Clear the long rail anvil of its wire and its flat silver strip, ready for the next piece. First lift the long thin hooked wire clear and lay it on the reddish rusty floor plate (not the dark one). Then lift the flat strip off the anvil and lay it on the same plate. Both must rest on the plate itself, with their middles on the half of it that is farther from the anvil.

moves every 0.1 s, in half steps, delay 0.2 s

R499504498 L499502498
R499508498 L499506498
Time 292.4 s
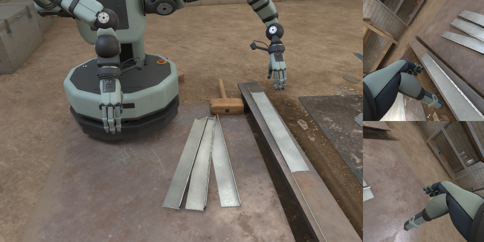C535 R452613414500600499507499400081t513490603i518589604m503590605r489590602e399532466 L591636511501600499492501600080t513510603i518411604m503411605r489410602e552541529

R499520498e500506504 L500518500e500518504
R502536499e498524505 L500536500e500536504
R502552499e500536504 L499550498e500548504
R501558497e501538502 L499554498e502550505
R499552498e499534503 L500550500e503546507
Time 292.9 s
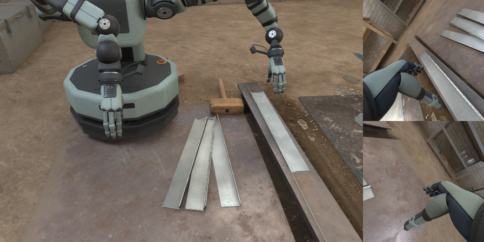C535 R452619414500600499507499400081t513490603i518589604m503590605r489590602e400539466 L591643511501600499492501600080t513510603i518411604m503411605r489410602e552547529

R499546498e497530503 L500546500e501544506
R499542498e497530503 L499540498e500542504
R499544498e497530503 L499542498e501542502
R499540498e498528505 L499538498e501540502
R500532500e497524508 L500530500e498534501
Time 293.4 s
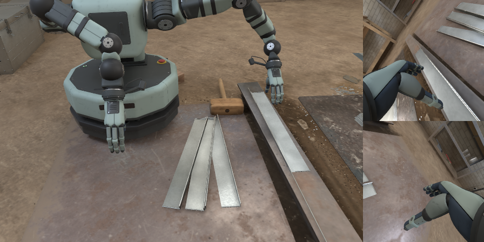C535 R452632414500600499507499400081t513490603i518589604m503590605r489590602e400550466 L591655511501600499492501600080t513510603i518411604m503411605r489410602e553559529

R502516499 L500514500
hold
hold
hold
hold
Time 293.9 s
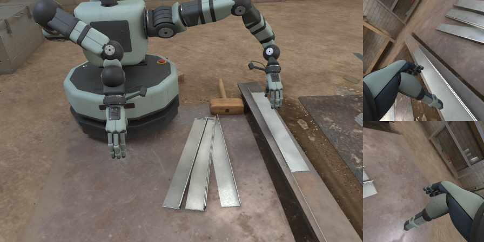C535 R452635414500600499507499400081t513490603i518589604m503590605r489590602e400555466 L591659511501600499492501600080t513510603i518411604m503411605r489410602e552563529

hold
R499504498 Li499500500m500506500r500501500
Li498500500m500528495r500517501
Li496500500m501547477r501544490
Li496500500m502542464r502552464
Lm502522468r502535457
Lm501507482
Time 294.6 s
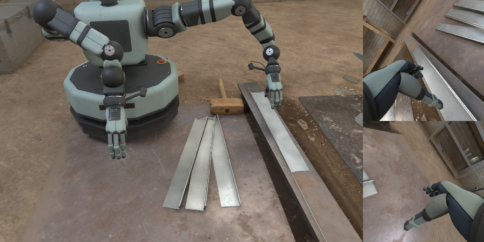C535 R452635414500600499507499400081t513490603i518589604m503590605r489590602e400555466 L591659511501600499492501600064t513510603i514411604m504457583r490455590e552563529

Lm500502493
Lm500500495r500500495
Rt500502501i500498501m500498500r500498500 Lt500499501i500502501r500499496
R491504500499498498500t500505501i500495501m500495500r500495500 L499502507500494500500t500495501i500505501m500500498
R483504501499494498500t500508501i500492501m500492500r500492500 L498502516500488500500t500492501i500508498
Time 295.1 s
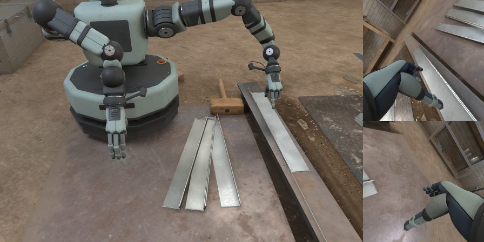C535 R452635414500600499507499400081t513490603i518589604m503589605r489589602e400555466 L591659511501600499492501600060t513510603i513413604m505463563r492466557e552563529

R477502502499492498500t500509500i500491500m500490500r500490500 L495500528500478500500t500490497i500510493
R473502503498492496500t500510500i500490500m500489500r500490500 L494500540502472499500t500490494i500509489
R464504503498490495500t500510500i500490500m500489500r500490500 L494500546502466499500t500493494i500509489
R458504503498486495500t500511500i500490500m500489500r500489500 L494500551500464500500i500509493
R451504504498484495500t500511500i500490500m500490500r500489500 L492502552500464500500i501509497
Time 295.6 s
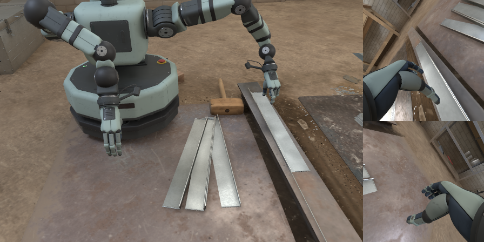C535 R446635415502600498513498401060t513503604i518575605m503576605r490576602e390552464 L590659518501600500475500597036t514494603i513428596m505464562r492466556e552561529

R450502505498484495500t500511500i500495500m500497500r500494500 L492502552500464500500t499505490i501509499
R446502506496482495500t500499500i500499500m500499500r500499500 L494500551500464500500t499500489i500505500
R446502506496482495500t500499500i500498500m500498500r500499500 L494500551500462500500t500495491i500504500
R444504507498482495500t500506499i500495499 L494502551502462499500t501492494
R443504505497482493500t502522495i500487498m500494499 L492502552502464499500t501490497i500502500
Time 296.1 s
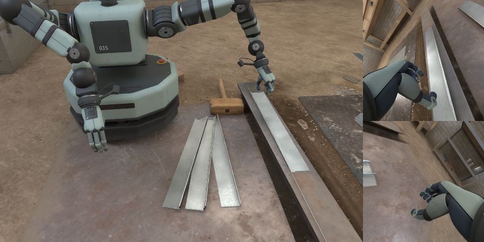C535 R433635417507600495528493404040t513514605i518566605m503567605r490566602e371549464 L589658532500600499444501583029t513493595i514440592m505464562r492466556e552560530

R443504505497482493500t500501500i500501500m500499500 L492500552500464500500
R446504506498482495500i500504501e411502522 L494500551500464500500t500496500
R446502506498482495500i500506501 L494502551500464500500t500498500
R443504505497482493500 L492502552500464500500t500497500
R443502505497482493500t500498500 L492500552502464499500t500499499i500502499
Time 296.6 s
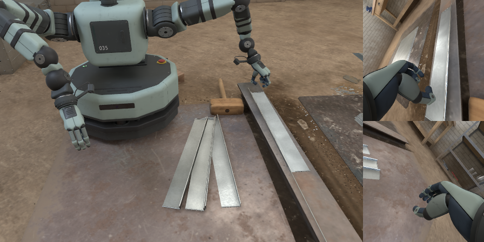C535 R417635419514599493544488411033t513517604i518563605m503563605r490565602e349551468 L587658548500600500418500557017t513482591i514442592m505464562r492466556e552560532

R443502505495482494500 L492500552502464499500t501495498i501506497m500500498r500500498
R446504506495480494500 L494500551500464500500t501499500i500501500m501500500r500501500
R446504506498482495500 L494502551501462502500i500498501m500500501e501502513
R445504505498482495500 L494502551503462501500t500501501m500500501r500500501
R447504504498484495500 L494504551502464499500
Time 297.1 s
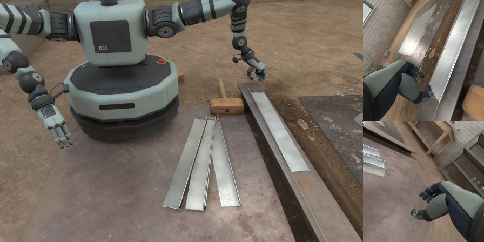C535 R403635421521597492557481420036t513515604i518563605m503564605r490565602e330555477 L585658562500600500403500526012t514479590i514444591m505464562r492467555e552561533

R451504504498484495500 L498514549500466500500
R453504503496484495500 L502528545500468500500
R461504502496488495500 L509546529500480500500
R470504502498490496500 L511560515502490499500
R475504502499492498500 L513560505
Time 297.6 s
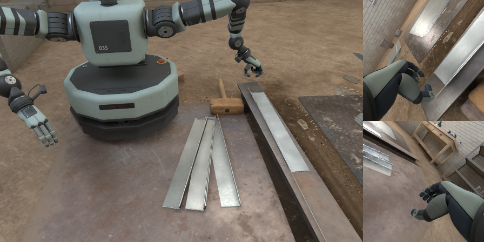C535 R390635423527596492567475430036t513515604i518563605m503564605r490565602e320560486 L585664574500600500400500498014t514479591i515442591m505464562r492466556e553564536

R478504501499494498500 L511544500
L505524498500500500500
hold
R499504498 L500502500
hold
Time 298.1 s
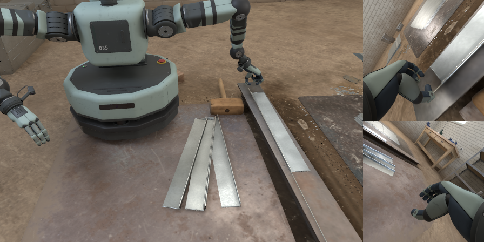C535 R386635424528596492570474434036t513515604i518563605m503564605r490565602e317561489 L588673574500600500400500496014t514479591i515442591m505464562r492466556e554570540

hold
hold
hold
R498508496
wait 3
L499504498
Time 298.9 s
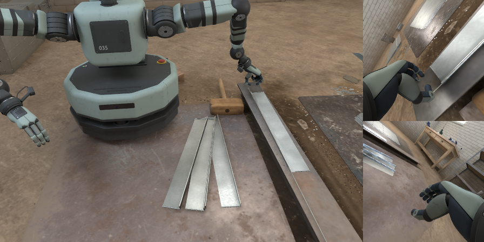C535 R386635424528596492570474433036t513515604i518563605m503564605r490565602e317562488 L588673574500600500400500496014t514479591i515442591m505464562r492466556e554570540

L496506500
L494510501
L494510501
L494510501
L492510501
L492512501
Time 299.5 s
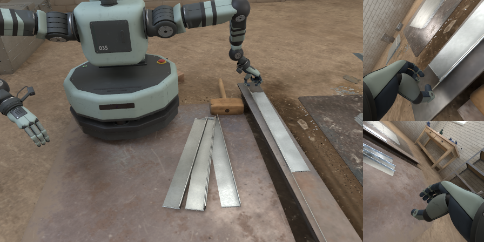C535 R386636424528596492570474433036t513515604i518563605m503564605r490565602e317561488 L586675575500600500400500496014t514479591i515442591m505464562r492466556e555572540

L494512501
L496510500
L496510500
L496510500
L496512500
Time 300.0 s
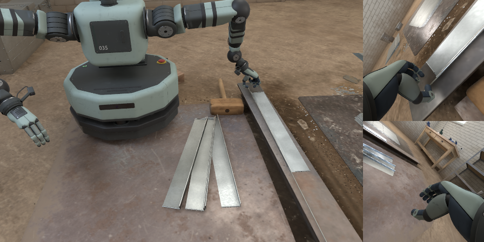C535 R386636424528596492570474433036t513515604i518563605m503564605r490565602e317561488 L585678575500600500400500496014t514479591i515442591m505464562r492466556e555574541

L497512499
L500514500
L502512499
L500512500
L500512500
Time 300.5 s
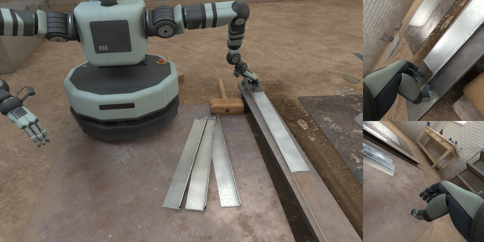C535 R386636424528596492570474433036t513515604i518563605m503564605r490565602e317562488 L584681575500600500400500496014t514479591i515442591m505464562r492466556e555576543

L500514500
L499514498
L499500498
Li499499501
hold
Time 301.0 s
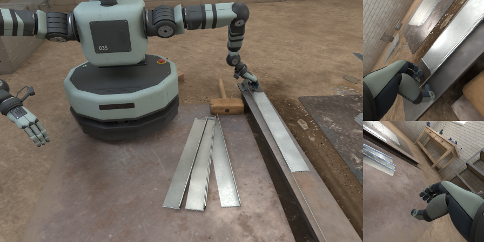C535 R386636424528596492570474433036t513515604i518563605m503564605r490565602e317561488 L584682575500600500400500496014t514479590i515442591m505464562r492466556e555577543

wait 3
L500502500
L500504500t500498500i500501500
Lt500495500i500505500
hold
Li500504501
Lt500498500i500504501
Li500504501
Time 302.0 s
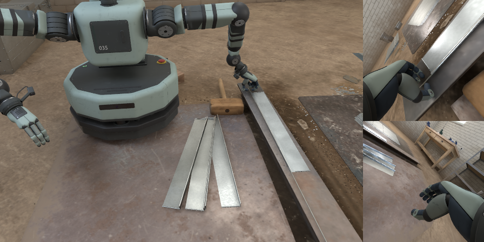C535 R386636424528596492570474433036t513515604i518563605m503564605r490565602e317561488 L584682575500600500400500496007t514475591i515447591m505464562r492466556e555577543

Lt500498500i500505500
L499504498t500497500i500505500
Li500505500
Lt500497500i500504500
Lt500496500i500504500
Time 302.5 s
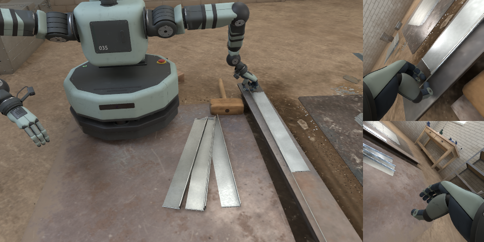C535 R386636424528596492570474433036t513515604i518563605m503564605r490565602e317562488 L584682575500600500400500496000t514471591i516454591m505464562r492466556e555577543

Lt500496500
Lt500496500i500502500
Lt501498499i501502499
Lt501497498i501504498m500500499r500500498
Lt501496498m500500498
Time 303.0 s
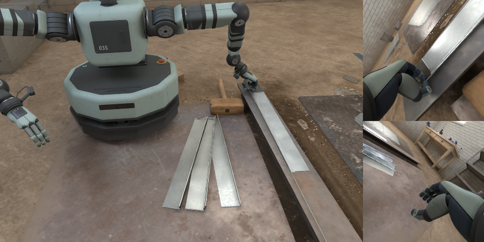C535 R386636424528596492570474433036t513515604i518563605m503564605r490565602e317562488 L584682575500600500400500496000t515468590i516457591m505464562r492466555e555577543

Lr500500498
Lm500500498
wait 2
L506502499
L515500500
L520496500
L520494500
L522492499500502500500i500505497r500500499
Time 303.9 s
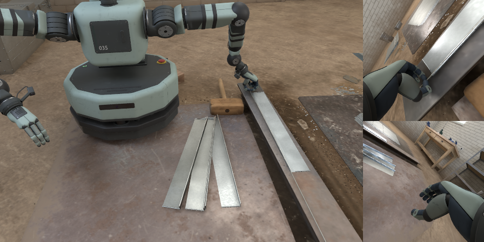C535 R386636424528596492570474433036t513515604i518563605m503564605r490565602e317562488 L586682575500600500400500496000t515468590i516457592m505464559r492466553e555577543

L522494499t501495498i501506497m500500499
L521494502
L521492502502502499500t501494497i502507496r500499499
L524490500t500493496i500507495m500500499
L528490499499504498500
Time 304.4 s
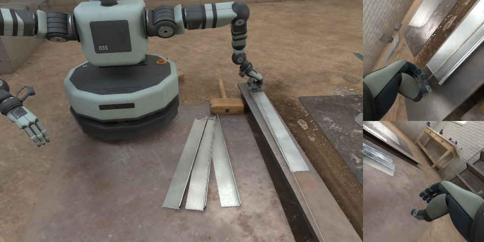C535 R386635424528596492570474433036t513515604i518563605m503564605r490565602e317561488 L592680576500600500400500498000t515468591i517458592m505464559r492466552e555576542

L530494500500504500500t501491496i502508494r500500499
L530498500500504500500
L528506499t501490495i501510493m500499499r500500499
L522514499500502500500
L513518499t502490494i503511492m500500499r500500499
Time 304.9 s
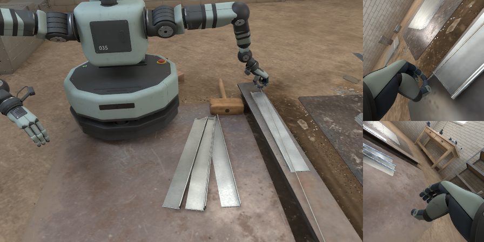C535 R386635424528596492570474433036t513515604i518563605m503564605r490565602e317561488 L600679575500600500400500501000t514467591i516457592m505463557r492465551e555577543

L504518498
Lt501488493i502512491m500500499r500500499
Lt502490494i503511492
Lt501493497i502508495
Lt501496498i501505496m500500501r500500501
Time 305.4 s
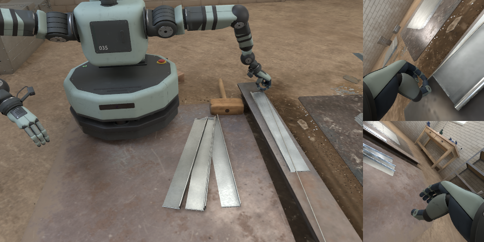C535 R386635424528596492570474433036t513515604i518563605m503564605r490565602e317561488 L602681575500600500400500501000t514467590i516457592m505463556r492465550e555580544

Lt501497499i501504497
Lt500499499i500501499m500500501r500500501
Lt500501500i500500501m500500499r500500499
Lm500500499
L500504500t500501500i500499500
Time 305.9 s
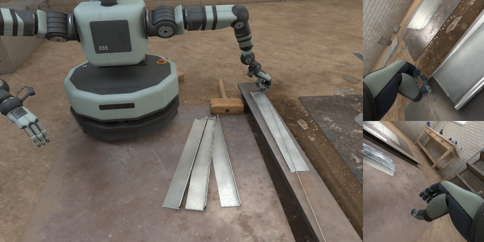C535 R386636424528596492570474433036t513515604i518563605m503564605r490565602e317562488 L602681575500600500400500501000t514468590i516457592m506463557r492465550e555580544

Lt500501500i500498500
Lt500504500i499496500
Lt500508501i498490500m500500502r500500502
Lt500510500i499489499m500499503r500501504
Lt500508501i499491499r500501504
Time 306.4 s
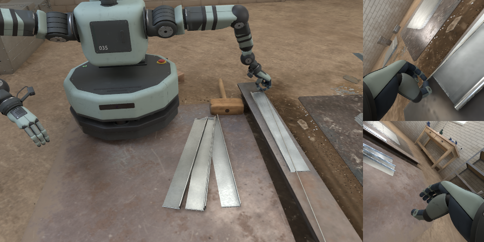C535 R386636424528596492570474433036t513515604i518563605m503564605r490565602e317562488 L602682575500600500400500501000t514471591i515454592m506463556r492465550e555580545

Lt500503500m500501504r500501503
Lr500500502
L499498498t500499499m500501503
L499486498r500500501
L501474497
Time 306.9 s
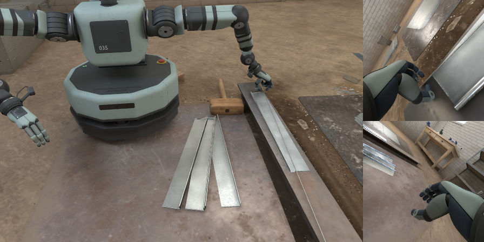C535 R386635424528596492570474433036t513515604i518563605m503564605r490565602e317561488 L602682575500600500400500501013t514479591i514443591m506464561r492466555e555580544

L501458488
L501452473
L501460447
L499476424e491446471
L499488404e491452469
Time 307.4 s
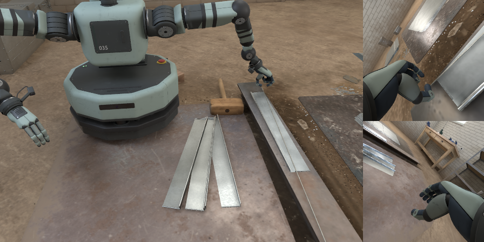C535 R386636424528596492570474433036t513515604i518563605m503564605r490565602e317561488 L602672569500600500400500501012t514478590i514443591m506464562r492466555e554570538

L499496393e489462457
L497502390e490472458
L497502390e489472470
L499500389e490476478
L499500389500502500500e491480480
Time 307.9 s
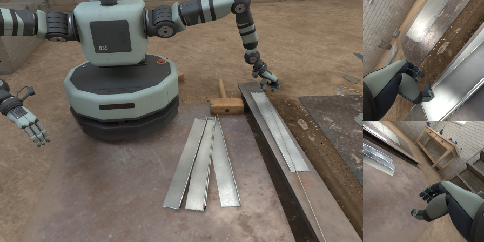C535 R386636424528596492570474433036t513515604i518563605m503564605r490565602e317562488 L600670545500600500400500502012t514478590i514443591m506464562r492466555e551560529

L496502388e494490481
L495502391e495494483
L499500389
L499500389
L498502392
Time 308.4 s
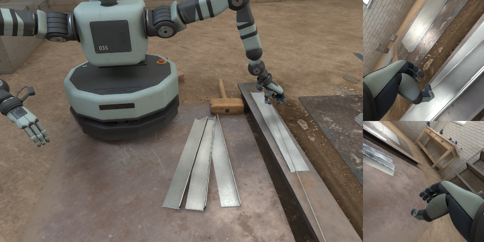C535 R386636424528596492570474433036t513515604i518563605m503564605r490565602e317562488 L599669513500600500400500503012t514478590i514443591m506464562r492466555e550558523

L497502390
L498502387
L498500387
L500502397
L501506410499502498500
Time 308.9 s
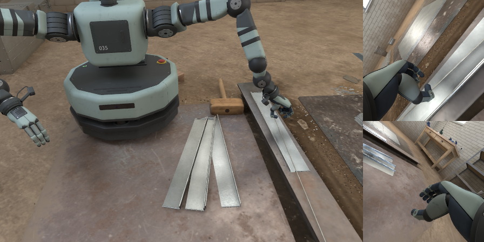C535 R386636424528596492570474433036t513515604i518563605m503564605r490565602e317561488 L598669487500600500400500503012t514478590i514443591m506464562r492466555e549565513

L501514423
L501520434
L503522448
L504520461
L503512477
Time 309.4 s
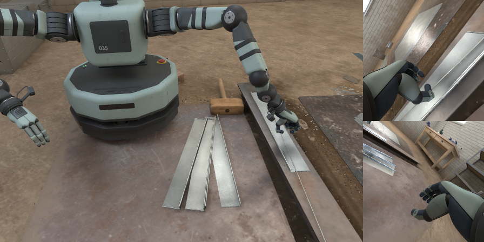C535 R386636424528596492570474433036t513515604i518563605m503564605r490565602e317561489 L597672465500600500400500504012t514478590i514443591m506464562r492466555e543573498

hold
hold
hold
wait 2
L501504497
L501506497
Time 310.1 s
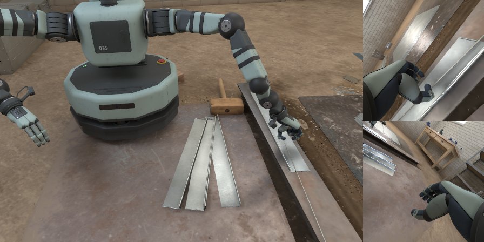C535 R386636424528596492570474433036t513515604i518563605m503564605r490565602e317561489 L597674462500600500400500504012t514478590i514443591m506464562r492466555e541575496

hold
hold
hold
L502506499t500497500i500503500
L500510500t501496499i501504499m500500499
L499512498t500499500i500501500m499500500
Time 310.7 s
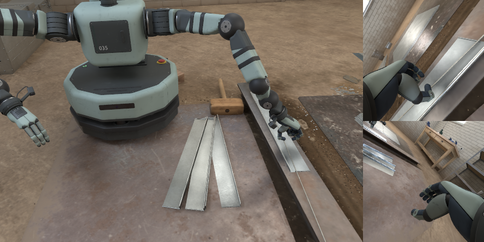C535 R386636424528596492570474433036t513515604i518563605m503564605r490565602e317561489 L597674462500600500400500504011t514478590i514444591m506464562r492466555e541576496

L497514499t500499500i500502500
L497514499t500494498i501507497m500500498r500500498
L499514498t500501500i500501500m500499500r500500501
L499514498t500501501i500498501m500500501r500500501
L499514498
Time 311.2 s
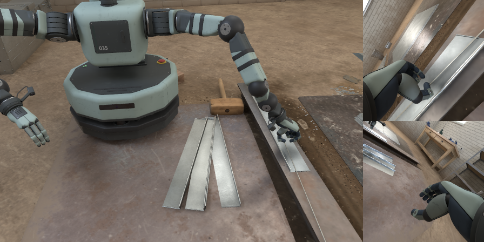C535 R386636424528596492570474433036t513515604i518563605m503564605r490565602e317561489 L596677462500600500400500504005t514474589i515448590m505463561r492466555e541578495

L501514497m500500501
L502514499
L502514499
L502514499
L502514499
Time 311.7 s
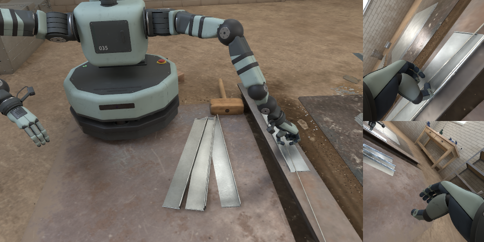C535 R386636424528596492570474433036t513515604i518563605m503564605r490565602e317561489 L596680462500600500400500504008t514475591i515446592m505464563r492466556e540581494

L502514499
L500504500
hold
L500504500
Lt500501500
